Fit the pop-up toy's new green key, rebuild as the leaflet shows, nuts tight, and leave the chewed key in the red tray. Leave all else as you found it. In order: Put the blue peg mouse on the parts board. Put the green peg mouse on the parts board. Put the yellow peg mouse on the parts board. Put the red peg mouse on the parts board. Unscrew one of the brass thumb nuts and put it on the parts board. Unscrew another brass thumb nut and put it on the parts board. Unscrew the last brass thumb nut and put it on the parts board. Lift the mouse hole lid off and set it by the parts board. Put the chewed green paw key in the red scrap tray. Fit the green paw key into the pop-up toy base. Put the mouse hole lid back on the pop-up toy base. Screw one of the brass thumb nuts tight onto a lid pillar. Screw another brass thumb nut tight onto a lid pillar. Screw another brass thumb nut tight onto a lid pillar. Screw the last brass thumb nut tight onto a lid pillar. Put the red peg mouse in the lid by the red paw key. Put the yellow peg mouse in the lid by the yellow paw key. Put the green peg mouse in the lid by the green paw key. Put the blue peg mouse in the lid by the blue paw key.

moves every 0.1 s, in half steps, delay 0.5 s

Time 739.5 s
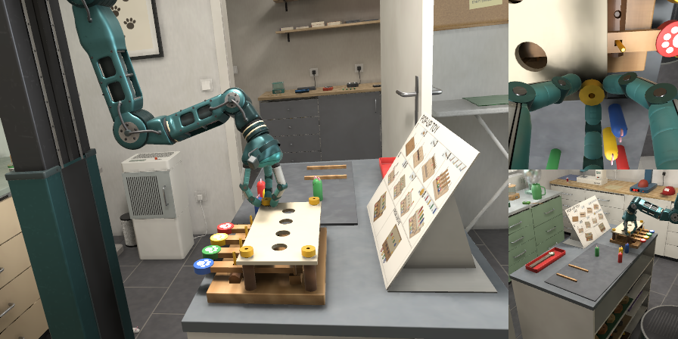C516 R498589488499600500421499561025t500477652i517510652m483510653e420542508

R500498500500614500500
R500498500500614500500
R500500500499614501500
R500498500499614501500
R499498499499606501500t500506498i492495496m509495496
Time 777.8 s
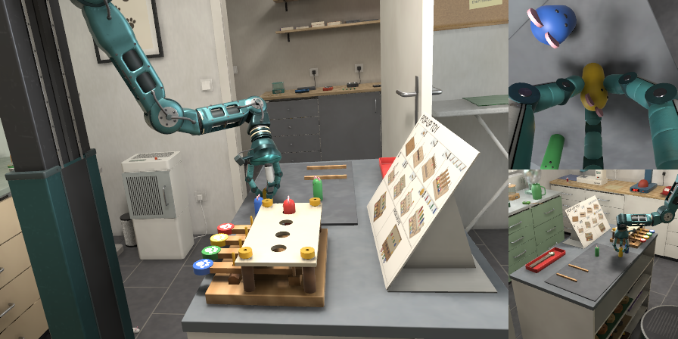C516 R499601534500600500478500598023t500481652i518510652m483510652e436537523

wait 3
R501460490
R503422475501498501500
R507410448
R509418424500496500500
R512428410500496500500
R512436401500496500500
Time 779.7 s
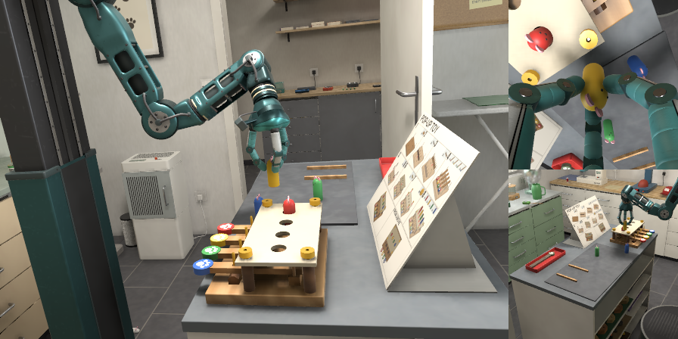C516 R504569491500600502472498596023t500481652i518510652m483510652e439537508

R502552479
hold
hold
hold
hold
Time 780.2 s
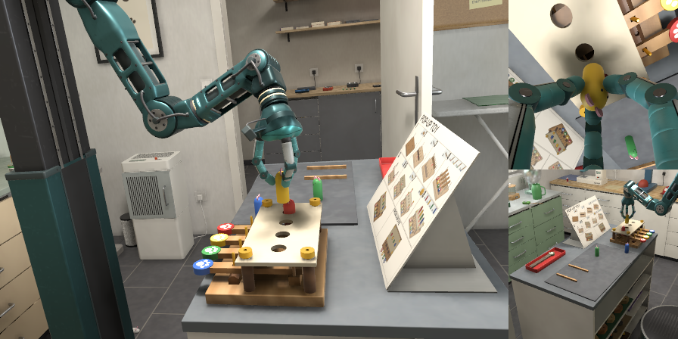C516 R508571463499600502468498595023t500481652i518510652m483510652e443535498

hold
R501504501
R500508503497500500500
R500522503
R499536501
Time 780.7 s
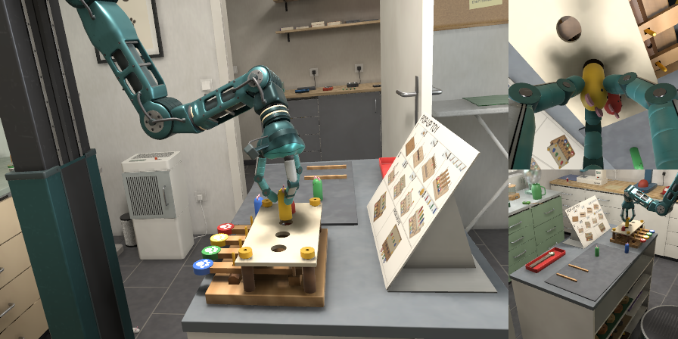C516 R508578460500600501467499595023t500481652i518510652m483510652e442535498

R500544500
R500544500t500510496i488492495
R500534500
R500522500
R500512500
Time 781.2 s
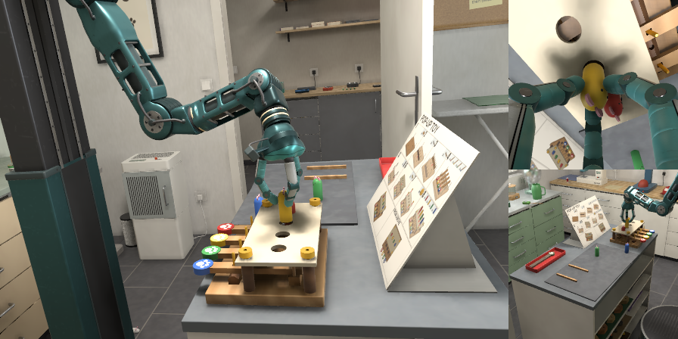C516 R508580461500600500467500595023t500481652i518510652m483510652e441536498

hold
hold
Rt500505498i494496497m506496497
Rt500501500i500500501m501500500
Rt500499500i501500500m499500500
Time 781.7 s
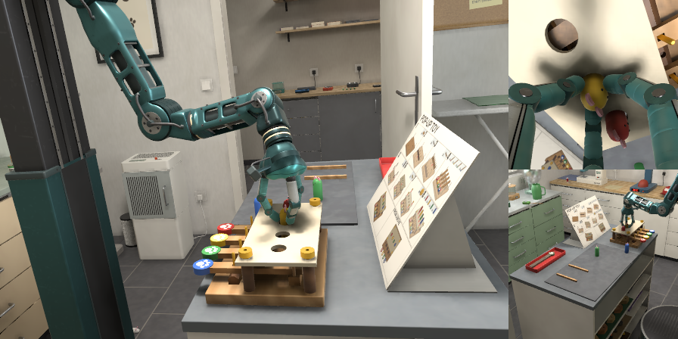C516 R508589461500600500467500595023t500481652i518510653m483510652e440536499

Rt500498500i501501500m499501500
Rt500498500i502501500m498501500
R500496500t500497500i503502500m498501500
R500456500t500491500i508505500m492504500
R501418507t500492500i507504500m494504500
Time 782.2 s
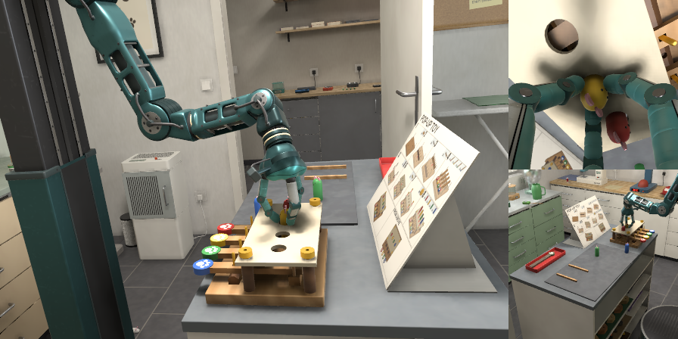C516 R508589460500600500468500595024t500481652i518511653m483510652e440536499

R514420543500492500500t500495500i504502500
R528450585500482500500
R537486612501474501500
R540512621501472501500
R539524622501472501500
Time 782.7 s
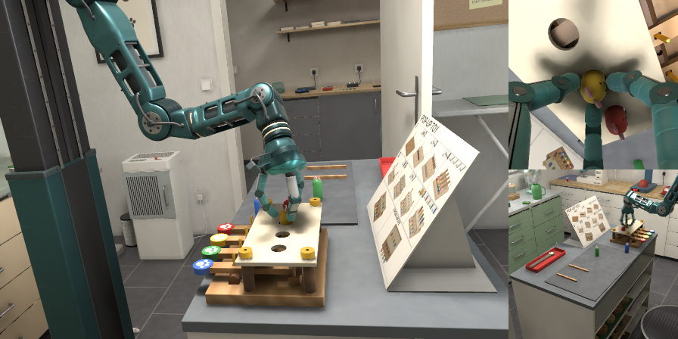C516 R508584461500600500468500595036t500473653i523513653m478513652e440536499

R539526622501474499500
R539524619501474499500
R539526619501472499500
R540524621501472499500
R539526622501472499500
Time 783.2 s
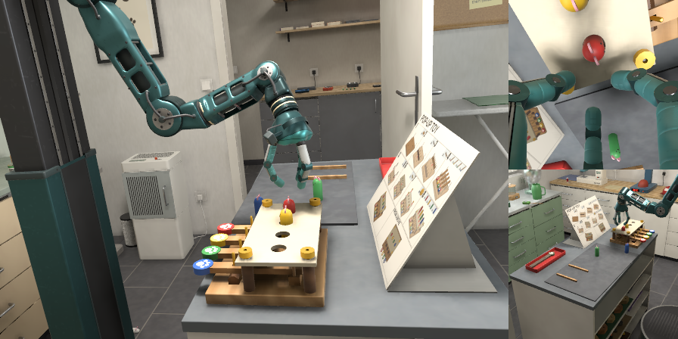C516 R516577485499600500450500587042t500470653i526515653m475515652e443535505

R539524622501472499500
R539526619501474499500
R537524615501474499500
R533520602503476500500
R519512562
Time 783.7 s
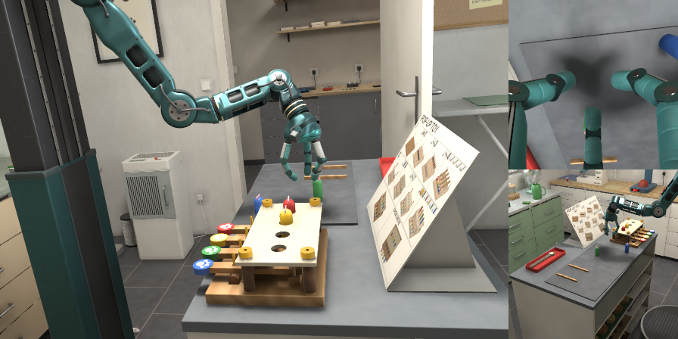C516 R526584517500600500431500572042t500470653i526515653m474515652e449533516

R508504523501496499500
R500500500
hold
R499500496500500500500
R504508496
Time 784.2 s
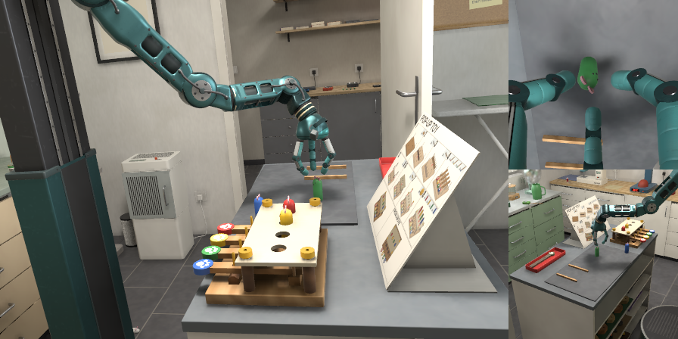C516 R535590546500600500416500554042t500470653i526515653m474515652e459523529

R507520493
R506540494
R503554497
R500546500
R500526500t500503500i497498500m502499500
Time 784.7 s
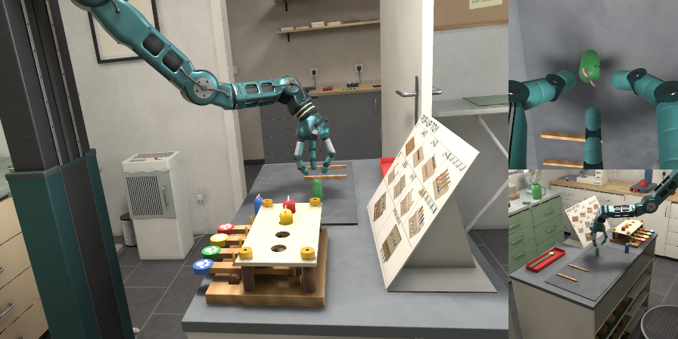C516 R536590547500600500416500554042t500470653i526515653m474515652e461522531

R500512500t500509500i493496500m507496500
Rt500512500i489494500m510494500
Rt500502499i497498499m502499499
Rt500506498i492496497m507496497
Rt500509496i489494494m511494495
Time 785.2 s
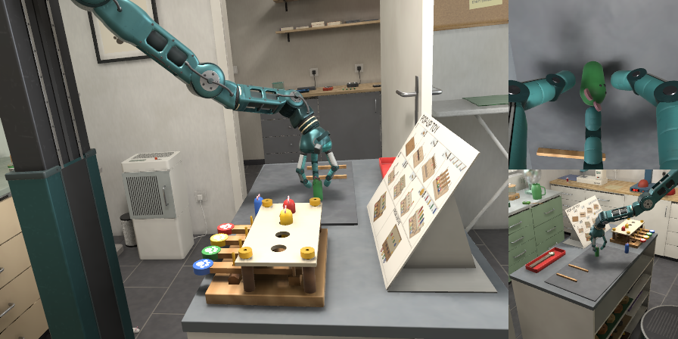C516 R537600546500600500416500554042t500470653i526515653m474515652e465518532

Rt500511496i487493494m513492494
Rm512493495
hold
R499494499
R499470490500502500500
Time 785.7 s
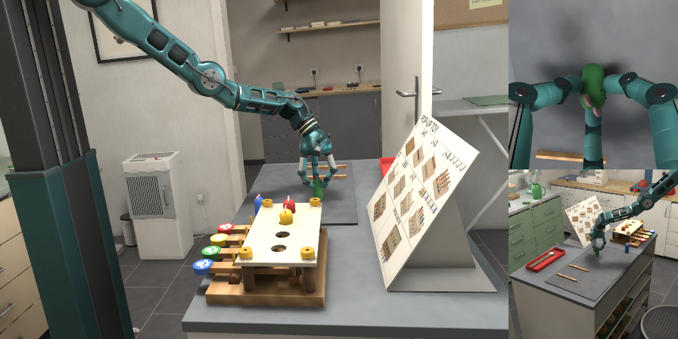C516 R537601546500600500416500554025t500479652i517510652m482511651e466517532

R494446480500504500500
R488432465500506500500
R478430438500512500500
R471434411500518500500
R467440398499520501500
R467448395499520501500
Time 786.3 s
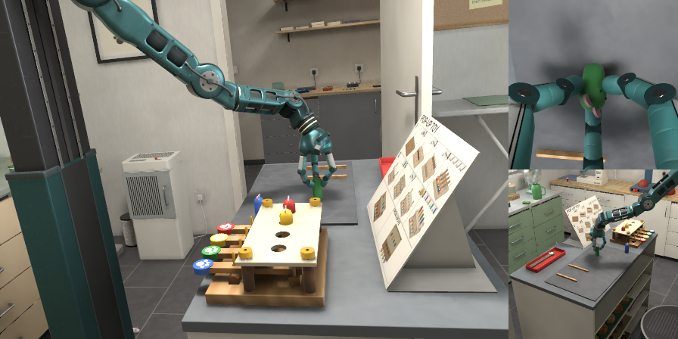C516 R537599545500600500416500554023t500480652i517510651m482510652e464519531

R467454392499520501500
R465460391499522501500
R465464388499522501500
R465470388500522500500
R464474387499522499500
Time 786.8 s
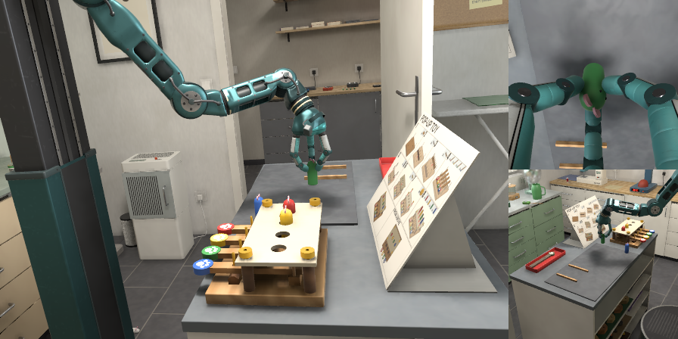C516 R531582528501600500423501564023t500480652i517510651m482510652e453529521

R464476387497522500500
R464480387499522501500
R464486387499522501500
R466492385499522499500
R464498387499522499500
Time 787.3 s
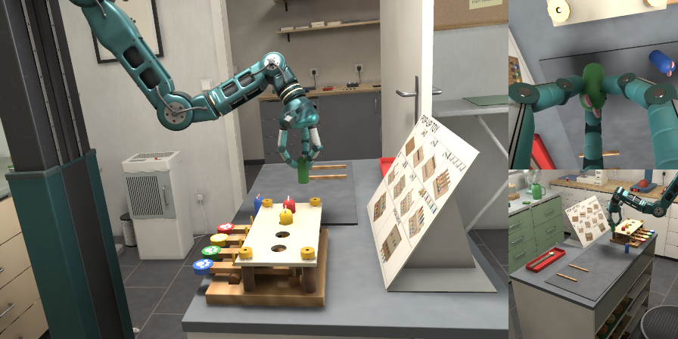C516 R522571499501600500437501577023t500480652i517510651m482510652e447534510

R464508387499522499500
R467526398499520501500
R475554423499514501500
R486562455499508499500
R493540482499504499500
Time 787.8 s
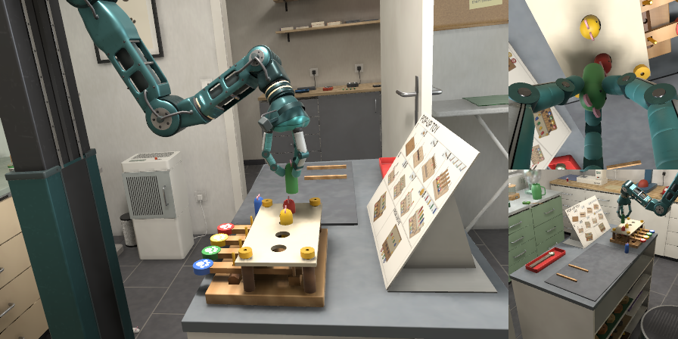C516 R512567469502600499453501588023t500480652i517510651m482510652e444535500

R499512496
hold
hold
R501502501500500503500
R504508501501500504500
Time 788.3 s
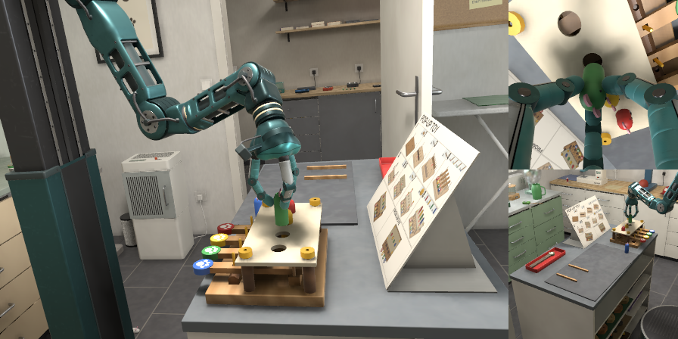C516 R505576446502600499467501594023t500480652i517510651m482510652e441535493

R504522501503500503500
R503536500
R500544500
R500542500
R500532500
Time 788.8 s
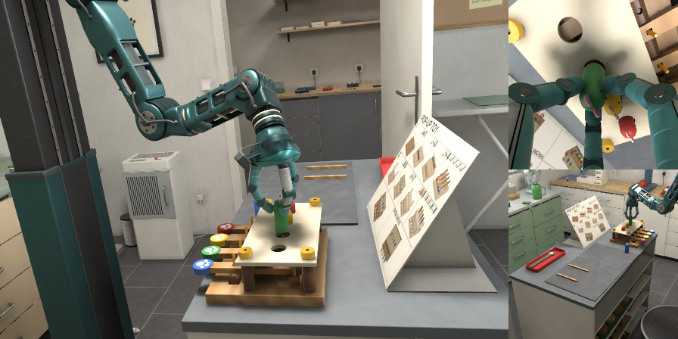C516 R504578446501600499468502595023t500480652i517510651m482510652e441535493

R500522500
R500512500i489494495m512494494
hold
hold
Rt500505498i494497498m506497497
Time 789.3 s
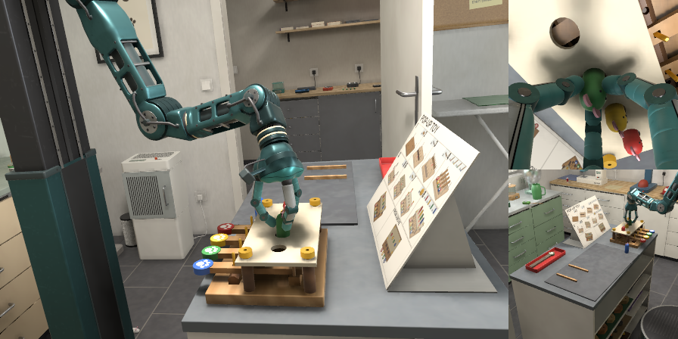C516 R505586446500600500468500595023t500480652i517510651m482510652e441535493

Rt500501500i499500500m500500501
Rt500499500i501500500m499500500
Rt500498500i501501500m499501500
Rt500497499i502501499m498501499
R500494500t500497500m498501500
R500460500500502500500t500493500i506504500m494503500
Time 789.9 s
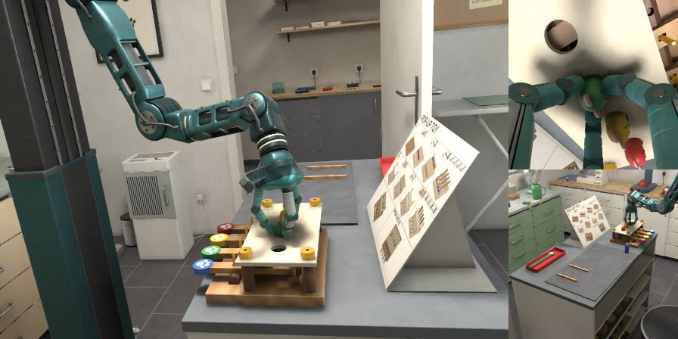C516 R505589446500600500468500595024t500480652i517510652m482510652e441535493

R499422504
R496406524
R491414551m498501501
R487442583501504501500
R481470606
R478496617500504503500
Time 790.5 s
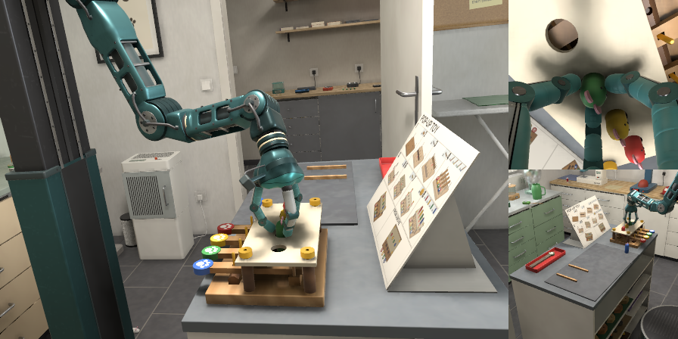C516 R505586446500600500468500595032t500476652i521512651m479512652e441535493

R478510617501504501500
R479520616501506501500
R479528613501506501500
R481536612501504501500
R481544609501504501500
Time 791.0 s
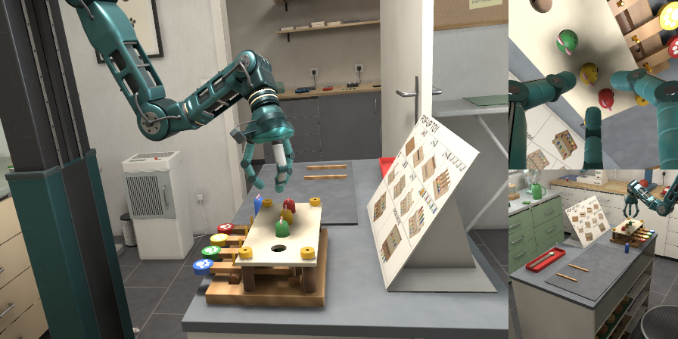C516 R502568461501600500470500595041t500471652i525515652m475515653e439536499

R481552603501504501500
R482558596503504500500
R484562589503504500500
R487556578
R493534547
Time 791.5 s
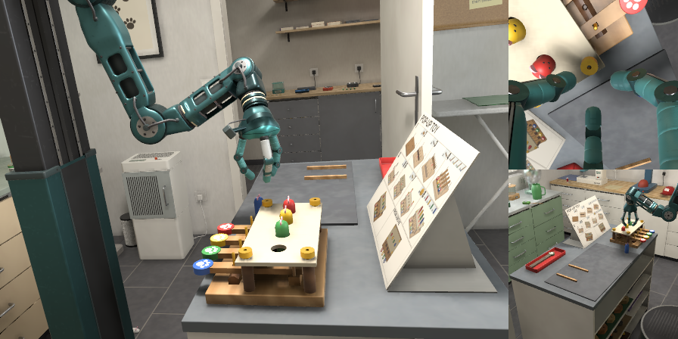C516 R497574491500600499474501597041t500471652i525515652m475515653e431540509

R497512517
hold
hold
R503508497500502500500
R503520497
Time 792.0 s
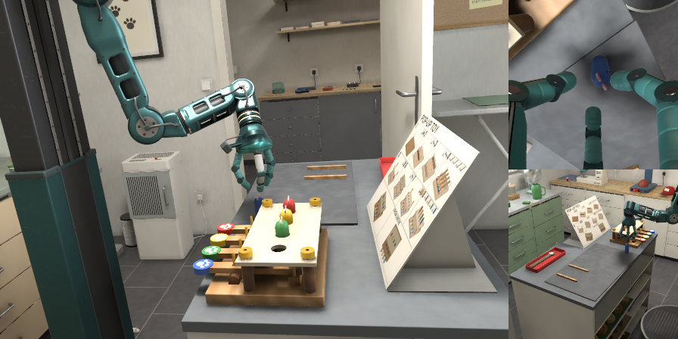C516 R493587514500600500478500597041t500471652i525515652m475515653e426541514

R504540499500500500500
R501552499
R500546500
R499528499t500502501i498499501m503498500
R500512500t500507501i494496501m508495500
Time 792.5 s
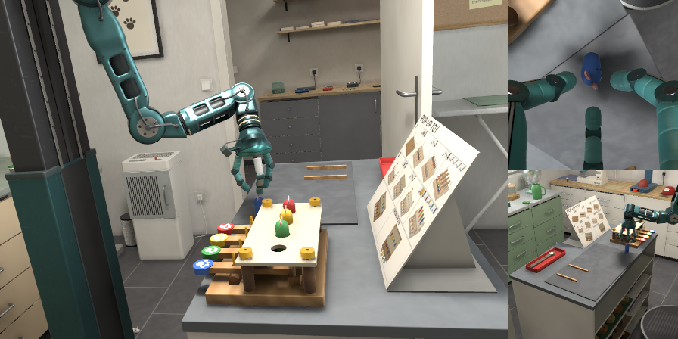C516 R492591518500600500478500598041t500471652i525515652m475515653e426541515

Rt500511500i490494500m510494499
Rt500503499i497498499m504498499
Rt500506498i492495497m508495497
Rt500509496i489494494m511493494
Rt500510496i487493494m513493494
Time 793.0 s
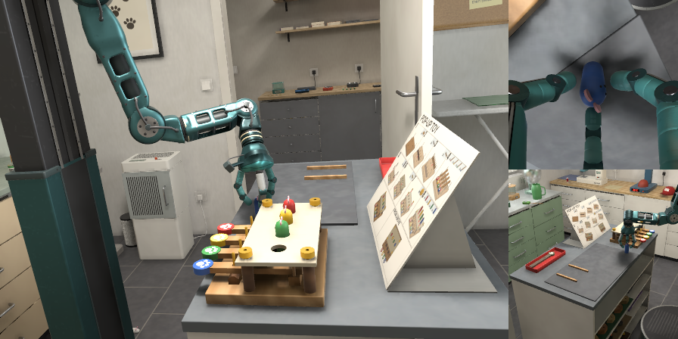C516 R493600518500600500478500598041t500471652i525515652m475515653e426541515

hold
hold
R500458494
R502418487
R503400469
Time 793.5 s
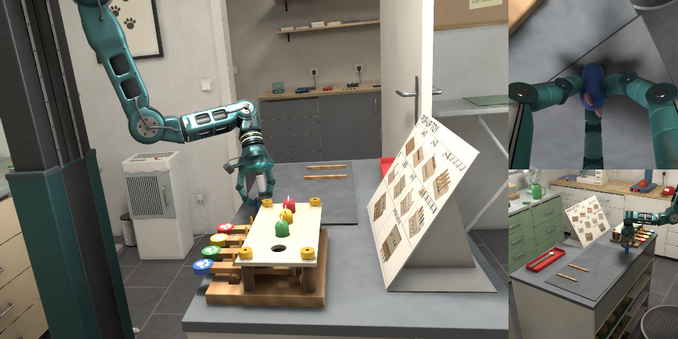C516 R493601518500600500478500598024t500479652i518511652m483510652e426541515

R505408448500498500500
R508420425500496500500
R509432410
R512442401499496501500
R512448398499496501500
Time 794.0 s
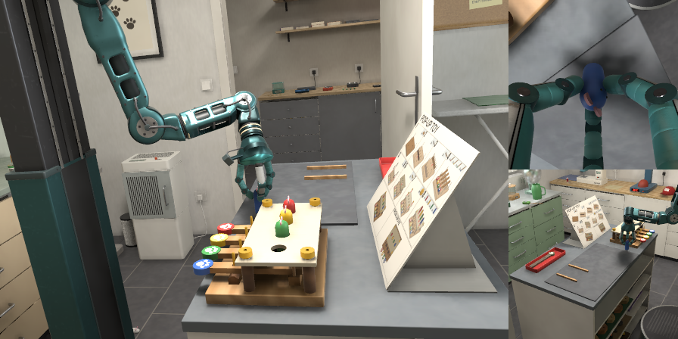C516 R493593516500600500478500598023t500480652i518510652m484509652e426541514

R512456395500496500500
R512462393500496500500
R512466390
R511470388497496500500
R511476388499496499500
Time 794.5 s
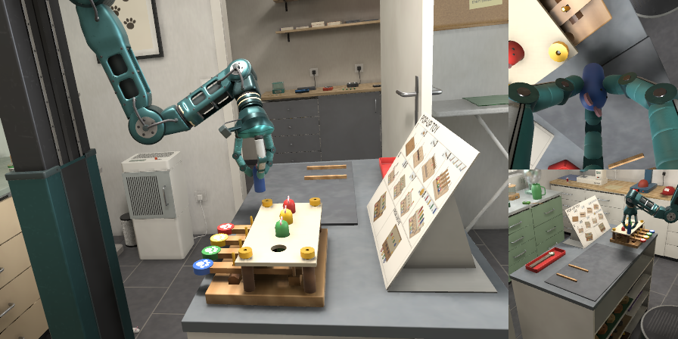C516 R495573497500600501476499597023t500480652i518510652m484509652e429540510

R512482387499496499500
R512492387499496499500
R514504388499496499500
R511526397499496499500
R509550412
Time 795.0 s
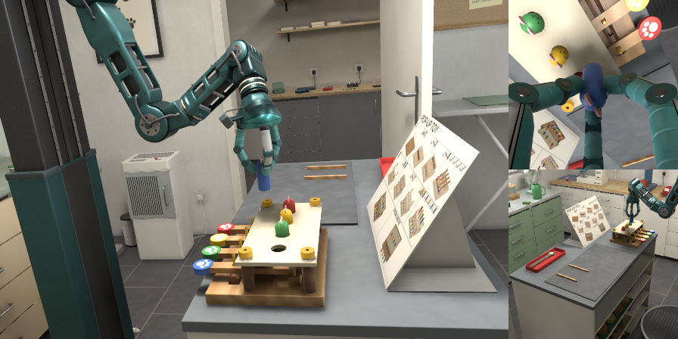C516 R498563471500600501473499596023t500480652i518510652m484509652e438537501

R506574443499498499500
R503584475
R501560496
hold
hold
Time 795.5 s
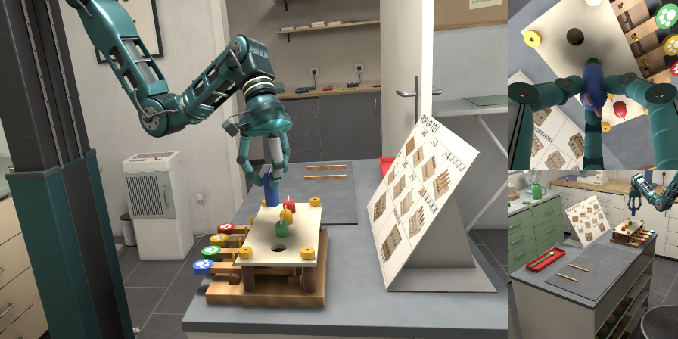C516 R501563439500600501469499595023t500480652i518510652m484509652e444532487

hold
hold
hold
R501504501499500501500
R500508503
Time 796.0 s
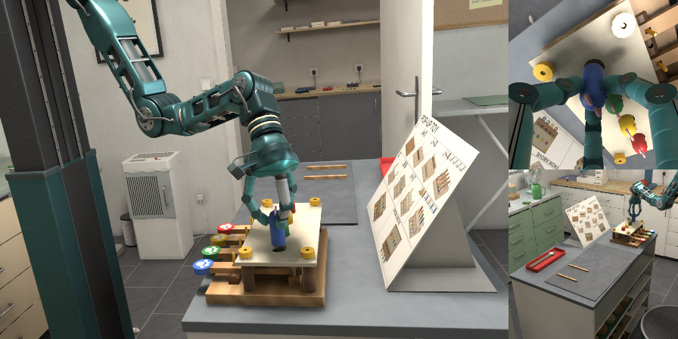C516 R502577431501600501468499595023t500480652i518510652m484509652e443532485

R500522503499500501500
R500536500
R500544500
R500542500
R500532500
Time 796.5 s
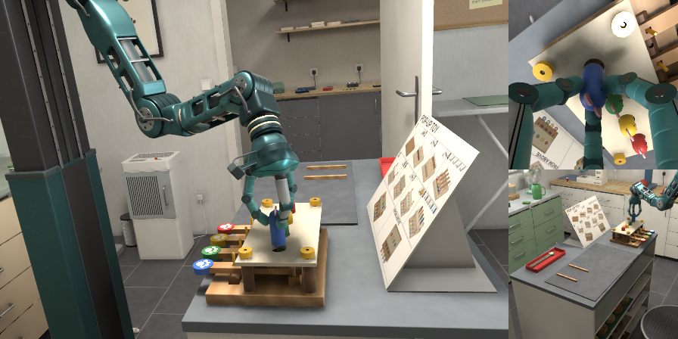C516 R502578431501600500468500595023t500480652i518510652m484509652e443532485

R500522500
R500510500
hold
R500500500
hold
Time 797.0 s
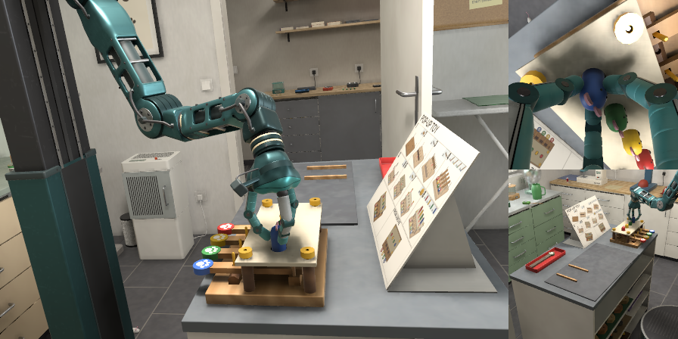C516 R502587431500600500468500595023t500480652i518510652m484509652e442532486

Rt500507497i492495496m508495496
Rt500502499i497498499m503498499
Rt500499500i501500500m499500500
Rt500499500i501501500m499501500
Rt500498500i502501500m498501500
Rt500498500i502501500m498501500
R500494500t500494500i505503500m494503500
R500464500t500494500m494503500
R499430501t500498500i502501500m497502500
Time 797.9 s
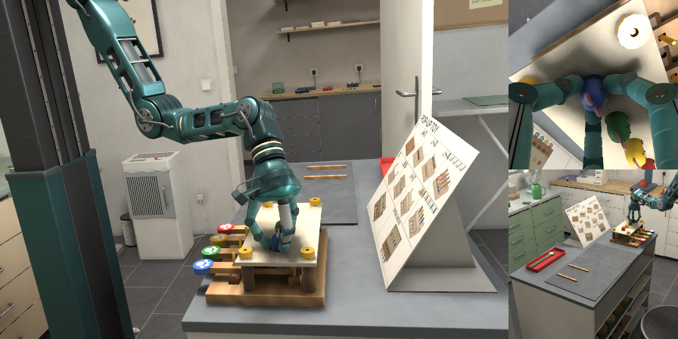C516 R502589431500600500468500595025t500479652i519511652m483510652e442532486

R486410511t500495500i505503500m494503500
R469410525t500490500i509505500m490506500
R452424542t500484500i514508500m486508500
R437436553
R435448556
R442456549
